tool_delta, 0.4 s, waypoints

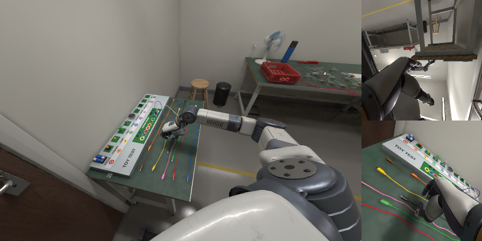R -64 570 422, -2 100 -7, -98 0 22, 10, tips 18 29 106, 18 65 108, 6 43 74, -10 40 66, -21 39 60. L -262 699 -183, -17 -70 69, -62 -47 -63, 96, tips 15 12 123, 21 -106 124, 4 -106 125, -13 -107 122, -28 -104 102. Base. Head -30 44. Camera 1375, 0 70 71, 100 0 0

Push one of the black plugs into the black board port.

R502498512500501500501t500500500i500500500m500500500r500500500l500500500 L500500500 B500500500 E501500
